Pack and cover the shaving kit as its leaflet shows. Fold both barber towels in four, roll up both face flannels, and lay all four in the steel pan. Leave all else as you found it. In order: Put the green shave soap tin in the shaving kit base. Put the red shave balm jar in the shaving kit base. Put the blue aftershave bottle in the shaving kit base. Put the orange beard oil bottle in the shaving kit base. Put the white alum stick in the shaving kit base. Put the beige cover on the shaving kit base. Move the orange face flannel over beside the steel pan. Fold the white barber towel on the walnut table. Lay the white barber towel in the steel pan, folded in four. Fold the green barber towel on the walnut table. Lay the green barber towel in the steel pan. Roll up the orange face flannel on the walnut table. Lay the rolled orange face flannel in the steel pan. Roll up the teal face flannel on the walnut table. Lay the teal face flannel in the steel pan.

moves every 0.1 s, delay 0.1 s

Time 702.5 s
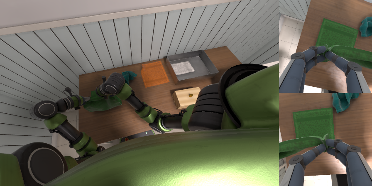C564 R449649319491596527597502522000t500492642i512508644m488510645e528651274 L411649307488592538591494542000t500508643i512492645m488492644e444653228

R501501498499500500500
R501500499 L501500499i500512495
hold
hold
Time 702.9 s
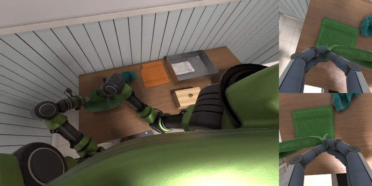C564 R449649319492596526597503522000t500492642i512508644m488510645e529651274 L411649306488592537591494542000t500508643i512493645m488492644e445653227

hold
hold
hold
R500499499 L500499499
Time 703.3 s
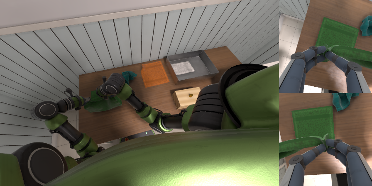C564 R449649319492596526597503522000t500492642i512508644m488510645e529651274 L411650306488592537591494542000t500508643i512493645m488492644e445653227

hold
hold
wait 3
R501501501 L501500501
R500502504 L500502504499501500500
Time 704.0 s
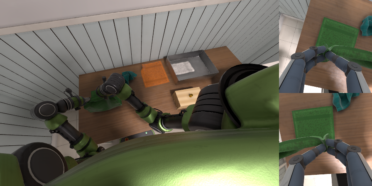C564 R449649319491596526597503522000t500492642i512508644m488510645e529651274 L411649307488592537591494542000t500508643i512493645m488492644e445653227

R499507509500501500500 L498506511498502500500
R497511516499502499500 L496510518497503500500
R496516523 L495514525497504500500
R495520528498503499500 L493518531496505499500
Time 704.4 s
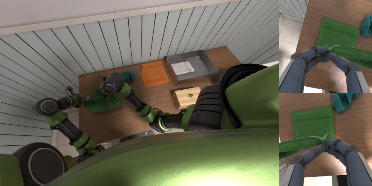C564 R448653323493596525598502521000t500492642i512508644m488510645e528650276 L410652311489593535592496540000t500508643i512493645m488493644e442653230

R495523531 L493520534496506499500
R494525531498503499500 L492522535496506499500
R494526531 L492524534496506500500
R494527530 L493526533495504500500
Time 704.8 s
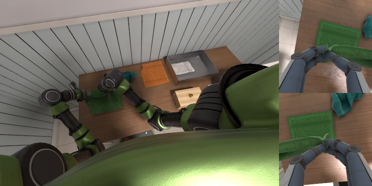C564 R446660333495597523598501518000t500492642i512508644m488510645e526650278 L407659322492595531594496534000t500508643i512493645m488493644e437653238

R495529529499501500500 L493528531495503500500
R495531527 L494530530496501499500t500485493
R495531527498500500500 L494531529496501499500
R494531527 L494532528496500499500
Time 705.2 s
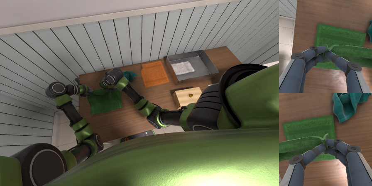C564 R444670342495597522598501518000t500492642i512508644m488510645e525649281 L405669332494596526595497532000t500508643i512493645m488492645e433652245

R495532526498500500500 L494532528496500499500m500512495
R495533524 L494533526497500499500t500485492
R496534523 L495535525497500499500
R496535521499500500500 L496536523497500500500
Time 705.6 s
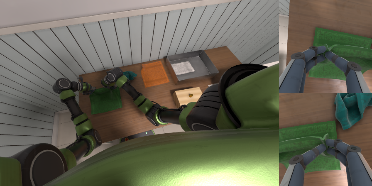C564 R442680350496598520598501518000t500492642i512508644m488510645e524647285 L403680340495597522595497532000t500507643i512492645m488492645e430650250

R497535520498500500500 L496537521497500500500
R497535519 L496536520497500500500
R497532517498500500500 L497534517
R498528514 L498529515498500500500
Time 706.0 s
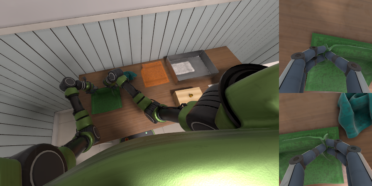C564 R441692356496598518598501518000t500492642i512508644m488510645e521646288 L401691347496598518595498532000t500507643i512492645m488492645e428648256

R498520511 L499521510
R499513506 L499513507499500500500
R500506503
hold
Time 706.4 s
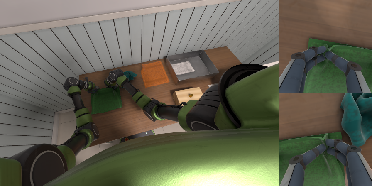C564 R440697359496599517598501517000t500492642i512508644m488510645e520645290 L401697350496598517595499532000t500507643i512492645m488492645e427647258

R501500500
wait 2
R502500500 L500500499
R504501500t500513494 L498501499
R505501500t500508497i500494498m500492497 L496501498t500491496i500507497m500507497
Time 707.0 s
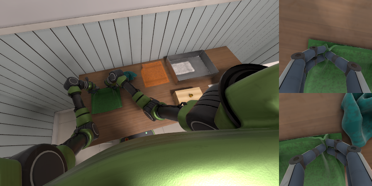C564 R440698359496598517598501517000t500492642i512508644m488510645e520645291 L400698350496598517595498532000t500507643i512492645m488492645e427647259

R506501500t500497501i500502501m500501500 L495501498t500501500i500499500m500499500
R506501501t500487503i500512502m500510501 L496501498t500513502i500488501m500488501
R507501501t500489503i500509502m500508501 L496501498t500510503i500492502m500492502
R506501501t500484502i500514501m500514501 L496501498t500517502i500484501m500484501
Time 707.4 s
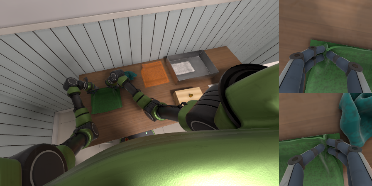C564 R442698360496598517598501518011t500486644i512514646m488514646e521645290 L399698350496598517595498532009t500513644i512488645m488488645e426647259

R506500500t500494501i500505501m500505501 L496500498t500506501i500494501m500494501
R506500500t500491500i500509500m500509500 L496499498t500510500i500490500m500490500
R506500500t500497500i500504500m500504500 L496499498t500503500i500497500m500497500
R505500500t500494500i500507500m500507500 L497499498t500507500i500493500m500493500
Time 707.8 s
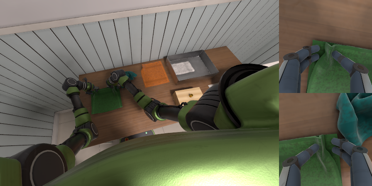C564 R444698360496598517598501517034t500474645i512525647m488525646e522645290 L397698349496598517595498532033t500526646i512476647m488476647e426647259

R505499500m500504500 L497499499t500504500
R504499500 L498499499
R504499500 L498499499
hold
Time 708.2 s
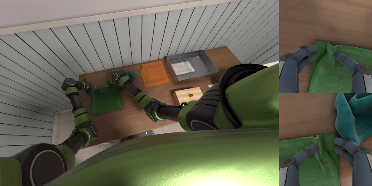C564 R445698360496598517598501517041t500470646i512529647m488529646e523646290 L396698349496598517595498532042t500530646i512471647m488471647e425647259

hold
hold
R501497499 L501496499
R501495499 L501492498
R501488499 L502484496
